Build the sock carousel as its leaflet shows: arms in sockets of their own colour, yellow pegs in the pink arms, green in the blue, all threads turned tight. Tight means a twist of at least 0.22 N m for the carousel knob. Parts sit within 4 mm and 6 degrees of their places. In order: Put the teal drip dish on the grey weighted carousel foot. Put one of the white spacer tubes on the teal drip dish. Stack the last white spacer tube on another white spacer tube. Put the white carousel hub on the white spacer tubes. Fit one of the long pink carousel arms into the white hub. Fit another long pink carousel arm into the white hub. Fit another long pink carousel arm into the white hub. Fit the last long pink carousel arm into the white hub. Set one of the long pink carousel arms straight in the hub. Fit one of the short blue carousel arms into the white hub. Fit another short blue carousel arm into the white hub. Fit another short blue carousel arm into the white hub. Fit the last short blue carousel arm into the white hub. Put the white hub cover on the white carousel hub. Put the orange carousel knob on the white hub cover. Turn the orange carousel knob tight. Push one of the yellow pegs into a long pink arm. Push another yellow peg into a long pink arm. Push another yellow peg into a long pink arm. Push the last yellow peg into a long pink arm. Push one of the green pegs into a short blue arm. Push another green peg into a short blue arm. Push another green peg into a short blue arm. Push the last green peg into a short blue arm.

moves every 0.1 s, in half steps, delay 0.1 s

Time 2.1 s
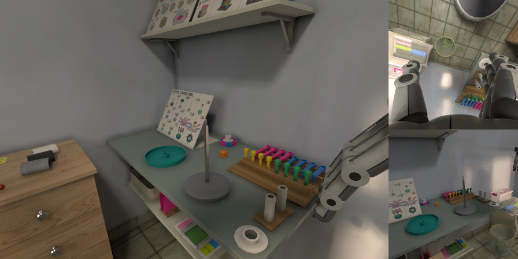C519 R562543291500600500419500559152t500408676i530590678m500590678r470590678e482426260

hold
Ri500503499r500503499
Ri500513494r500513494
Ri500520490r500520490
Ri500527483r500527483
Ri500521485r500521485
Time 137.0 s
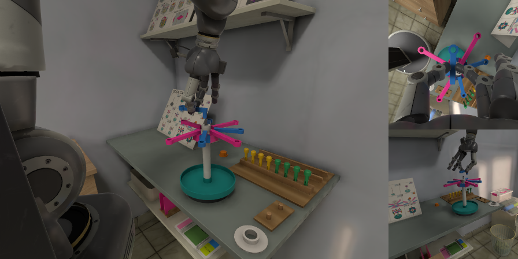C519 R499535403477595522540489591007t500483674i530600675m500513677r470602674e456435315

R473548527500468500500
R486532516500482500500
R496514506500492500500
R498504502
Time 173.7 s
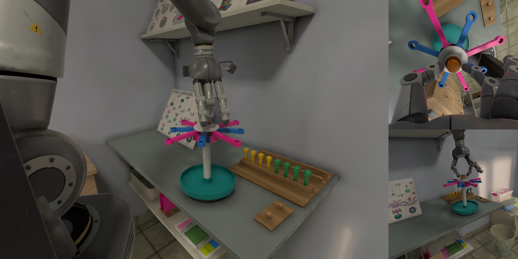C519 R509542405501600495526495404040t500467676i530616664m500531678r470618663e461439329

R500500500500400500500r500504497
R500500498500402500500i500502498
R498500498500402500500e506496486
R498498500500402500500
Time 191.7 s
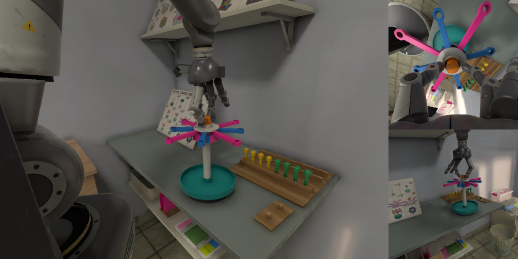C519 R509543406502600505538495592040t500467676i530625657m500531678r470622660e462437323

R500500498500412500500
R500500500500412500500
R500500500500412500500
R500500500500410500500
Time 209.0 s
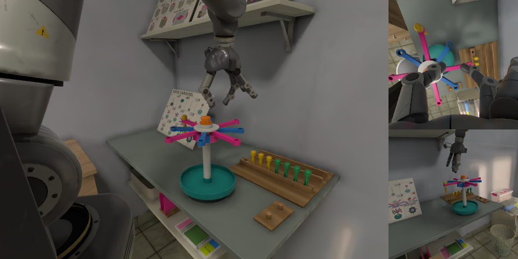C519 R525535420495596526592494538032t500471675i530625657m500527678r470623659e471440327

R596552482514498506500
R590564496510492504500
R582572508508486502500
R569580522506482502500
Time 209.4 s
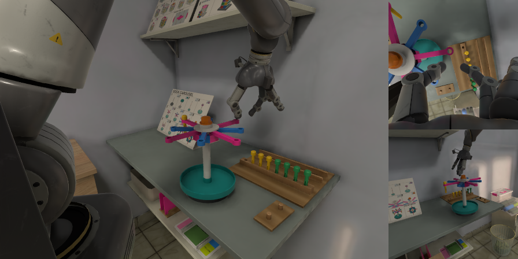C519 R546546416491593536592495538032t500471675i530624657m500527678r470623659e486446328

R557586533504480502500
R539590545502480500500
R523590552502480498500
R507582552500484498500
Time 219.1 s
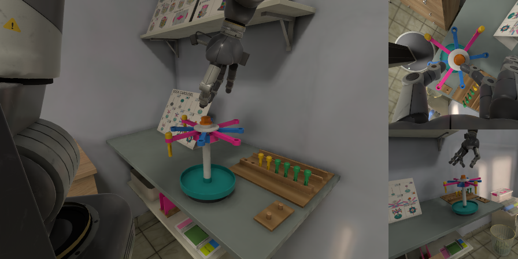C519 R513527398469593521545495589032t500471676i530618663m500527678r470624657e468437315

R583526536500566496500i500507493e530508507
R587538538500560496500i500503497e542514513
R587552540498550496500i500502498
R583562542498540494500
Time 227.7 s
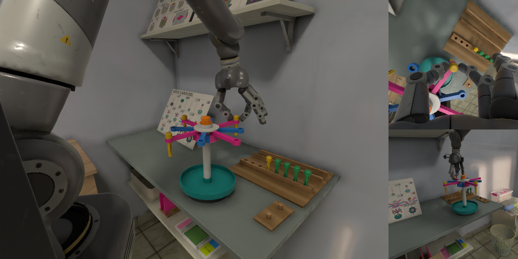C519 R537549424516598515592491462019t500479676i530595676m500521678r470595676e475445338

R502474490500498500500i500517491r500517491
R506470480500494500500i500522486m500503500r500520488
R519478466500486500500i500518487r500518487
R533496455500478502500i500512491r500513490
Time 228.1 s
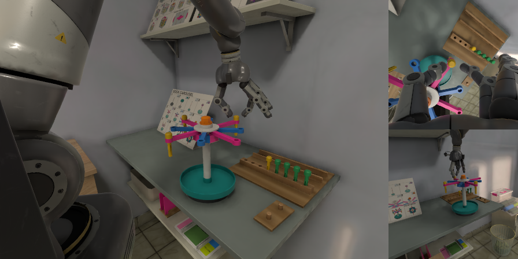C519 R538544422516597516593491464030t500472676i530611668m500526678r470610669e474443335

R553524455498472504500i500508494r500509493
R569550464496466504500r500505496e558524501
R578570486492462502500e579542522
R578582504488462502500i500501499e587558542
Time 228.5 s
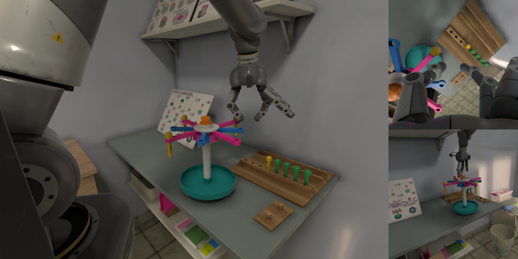C519 R549549413510598517598492484031t500472676i530624658m500526678r470624657e481445332

R571588522486458500500i500502498r500502498e587572554
R563592531484456498500
R549586531486460496500
R533576529488464496500i500503497
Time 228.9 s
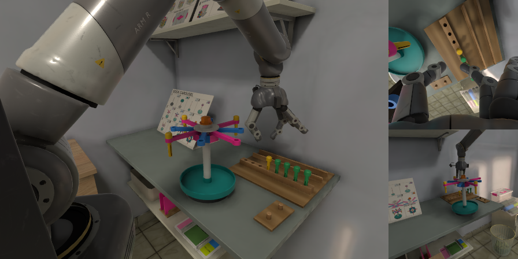C519 R565568416504600509598494518031t500472676i530623659m500526678r470623659e500461343

R518554522492472496500
R508534514496482496500
R502514506
hold
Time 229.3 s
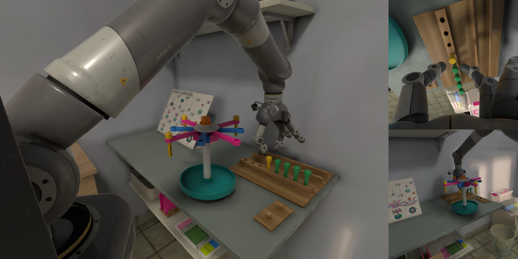C519 R570581421504600503592495539031t500472676i530622659m500526678r470623659e507472351

hold
hold
hold
hold
R502510500
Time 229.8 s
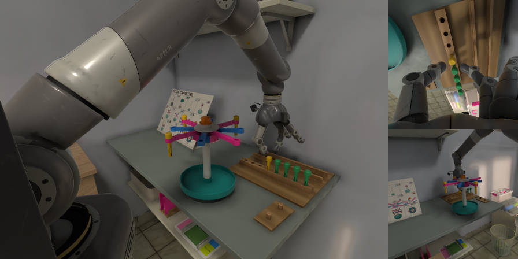C519 R570581421505600503592494539031t500472676i530622659m500526678r470623659e506472351

R502522498498500498500
R500532498
R498536500
R500530500
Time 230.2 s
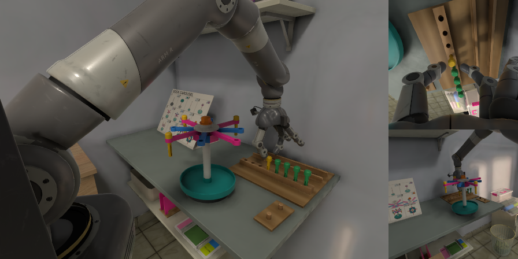C519 R570585421506600502592494539031t500472676i530622659m500526678r470623659e507474353

R500518500
hold
R498502500
hold
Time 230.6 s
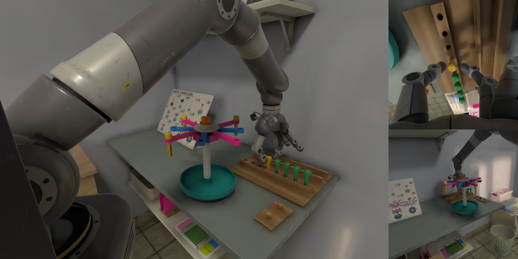C519 R570590421506600502592494539031t500472676i530622659m500526678r470623659e508476354

hold
Rt500504500i500502498m500496500r500502498
Rt500505500m500495500
Rm500495500
Rt500505500i500503497m500495500
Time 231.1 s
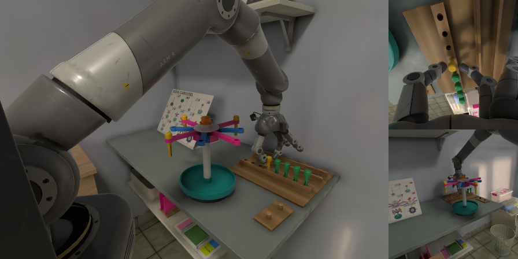C519 R570590421506600502592494539026t500474676i530622660m500524678r470622659e508476354

Rt500505500m500495500
Rm500495500
Rt500504499m500493498
Rt500513494i500500499m500478490r500499500
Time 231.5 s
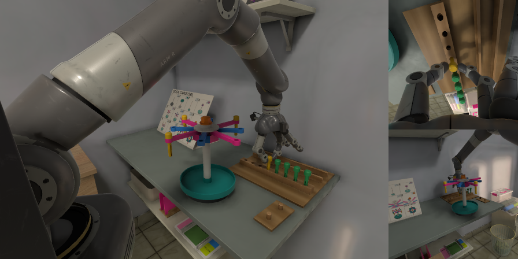C519 R570590421506600502592494539018t500478676i530621660m500520679r470622659e508476354

Rt500523489i500497503m500465481r500496504
Rt500526487i500494505m500462478r500493506
R500498500i500494505m500461479r500493505
R500492500i500493505r500493505
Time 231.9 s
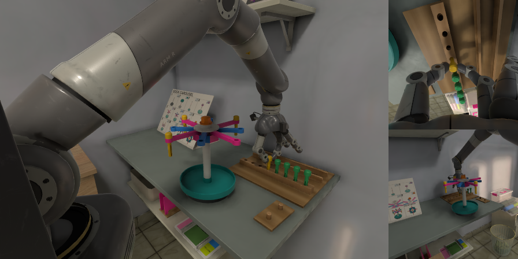C519 R570590421506600502592494539014t500480675i530617664m500517677r470617664e508476354

R500486500t500525489i500494504r500493505
R500474500i500496503r500493505
R498464498500498500500i500495503
R492454486502494500500i500496502r500499501
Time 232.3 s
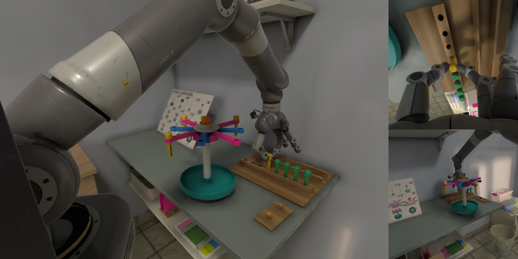C519 R570587421506600502592494539013t500481675i530609669m500517677r470609670e507474353

R485448470502490502500
R479444446504484502500i500497502e485444440
R472444427504478504500i500495503
R468438415504478504500
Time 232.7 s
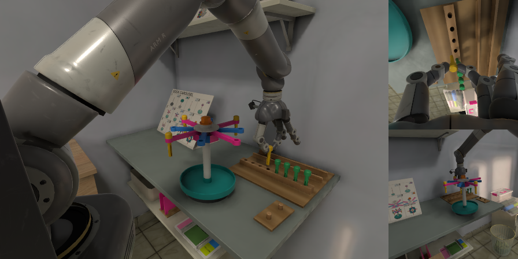C519 R567576415506600505588493547013t500481675i530605672m500517677r470606672e504465344

R464432413502484504500i500499501
R460424417500492504500i500499500
R458416425498500502500i500501499
R453412439498510500500
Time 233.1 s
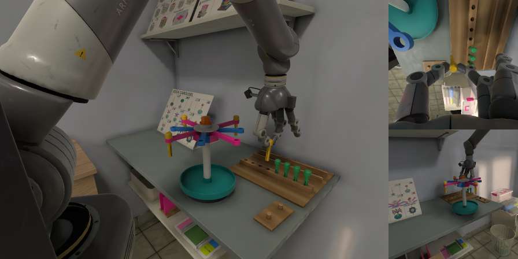C519 R559561396503600508582493557013t500481675i530601674m500517677r470606672e493450328

R443412451496516500500i500498500
R429416460494518500500
R419424466494518500500i500496502
R421442470494516500500i500496502
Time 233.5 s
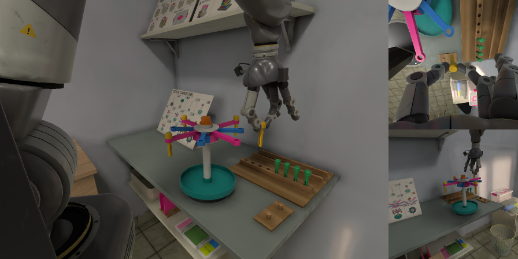C519 R546542384506600506587492549013t500481675i530599674m500517677r470606672e473439318

R429460472494512502500
R448478479496508502500
R466490485498506502500
R484498492
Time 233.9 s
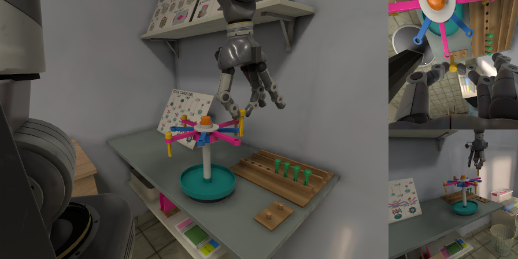C519 R531532378507600503591492541013t500481675i530595676m500517677r470606672e457435311

hold
hold
hold
R500502500
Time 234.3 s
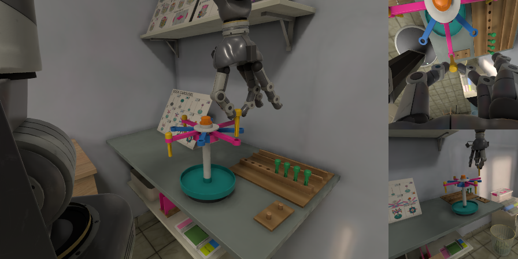C519 R529532377506600503592493539013t500481675i530595676m500517677r470606672e456435310

R498506500500500498500
R498510500
R498514500
R500520500
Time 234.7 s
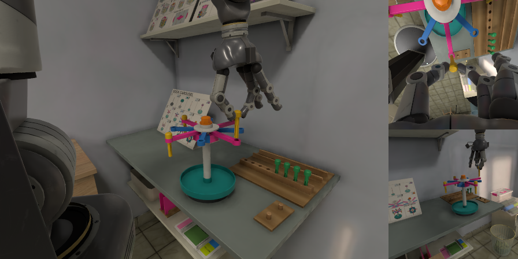C519 R529533377507600502592493539013t500481675i530595676m500517677r470606672e455435310

R500526500
R500538500
R500548498
R500550500
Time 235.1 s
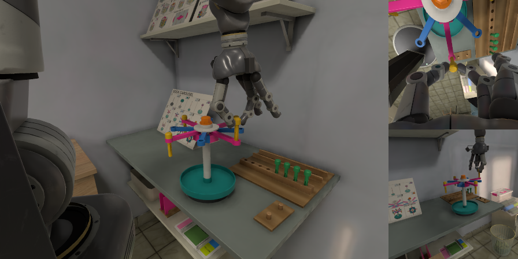C519 R529540377507600502592493539013t500481675i530595676m500517677r470606672e457435312

R500544500
R500530500
R500516498
hold
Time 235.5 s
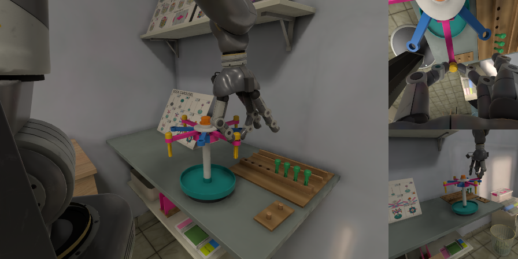C519 R529549377507600502592493539013t500481675i530595676m500517677r470606672e461436314

hold
R500500500
hold
Rt500519492m500470486
Rt500507498m500489496r500501500
R500498500t500499500m500501500
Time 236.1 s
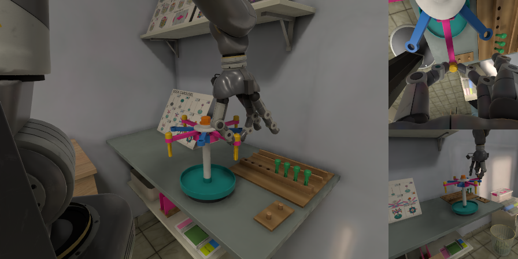C519 R529550377507600502592493539014t500481675i530595676m500518677r470606672e461436314

R500496500t500498500m500502500
R500494500t500497500m500502500r500500501
R500490500t500496500m500503500r500500501
R502484502t500493500i500514492m500506500r500508494
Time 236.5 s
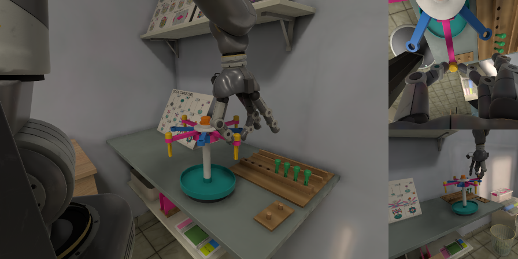C519 R529549377507600502592493539019t500478675i530595676m500521678r470607671e461436313

R508472504t500495500i500517491r500507495
R520464510500498500500i500517490r500514489
R542468519502496500500i500516489r500511491
R565480527502496502500i500512490r500510492
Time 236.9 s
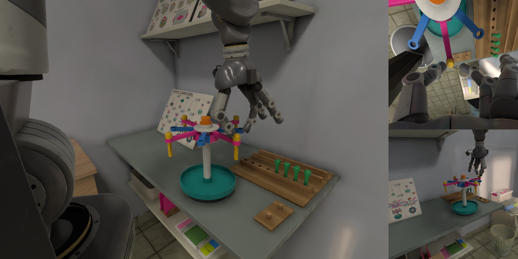C519 R531543378507600503591492540030t500472675i530611668m500526678r470614666e460436313

R581508532502494502500i500509493r500506495e577520526
R589536536502494502500
R587560540504494502500r500501499
R579578544504492500500t500499500i500504496
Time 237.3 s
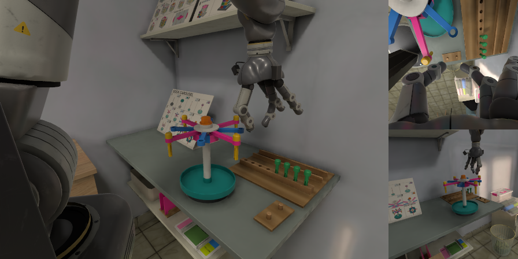C519 R548544385505600504590493544031t500472675i530621660m500526678r470624658e476440319

R569586550
R561586557500498498500
R557584567500502498500i500504496
R552580573498506498500
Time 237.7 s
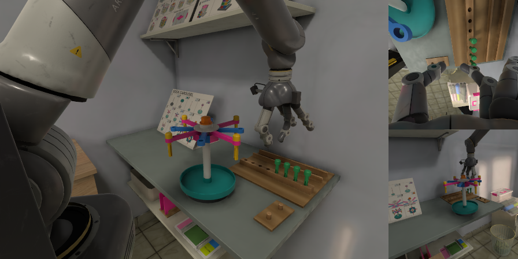C519 R564562395504600505588494547032t500471676i530621660m500527678r470624657e496452330

R542570571498508496500
R531560563500510496500
R519542548500508496500
R513526530500506496500
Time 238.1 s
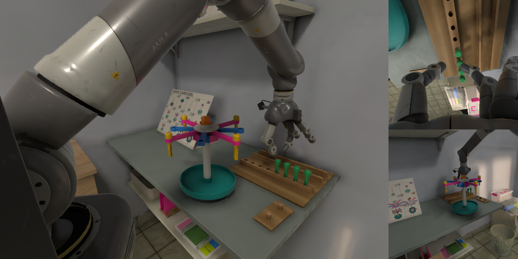C519 R574578410504600502591495542032t500471676i530621660m500527678r470624657e508468344

R502510516
R498502506
hold
hold
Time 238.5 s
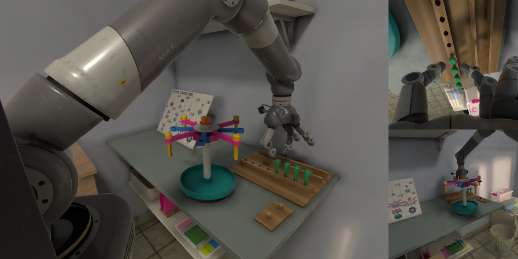C519 R575581414506600502592494539032t500471676i530621660m500527678r470624657e509472348

R502510498
R502522496
R500532498e514512498
R500536500e514514498
